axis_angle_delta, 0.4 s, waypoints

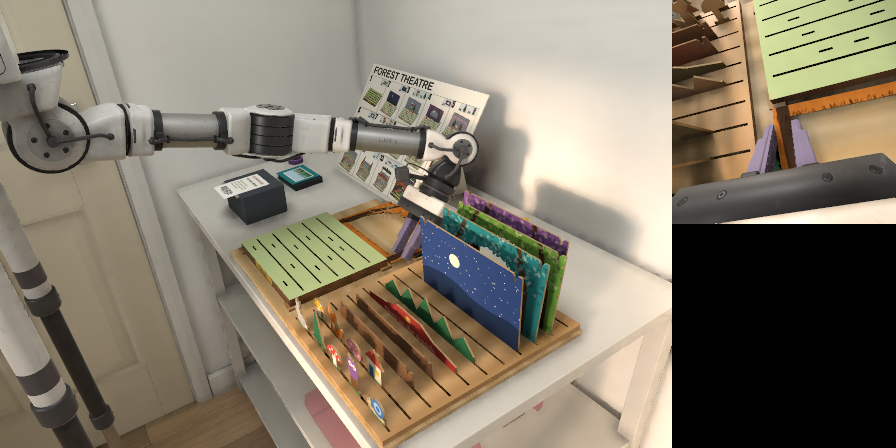R 765 -174 25, -62 -2 -78, 1 100 -3, 21. Base. Camera 270 -867 591, 39 77 -50, 86 -50 -9

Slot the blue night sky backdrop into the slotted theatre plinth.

position: -1.5 -1.1 8.4; rotation: 0.01 -1.00 0.00 8.8; gripper: 0.0
base: 0.0 0.0 0.0
